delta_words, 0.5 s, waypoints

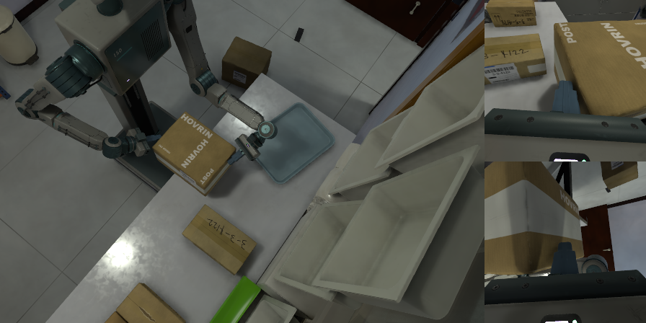R -272 1428 622, 75 49 44, -51 -1 86, 0. L 45 1425 518, -72 47 -51, -58 1 82, 0. Camera 1614, 6 94 34, 100 -7 0

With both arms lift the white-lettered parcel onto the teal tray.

R right 37 up 12 near 13 ccw 4 tipright 1 open 1 L right 23 up 9 away 11 cw 1 tipleft 2
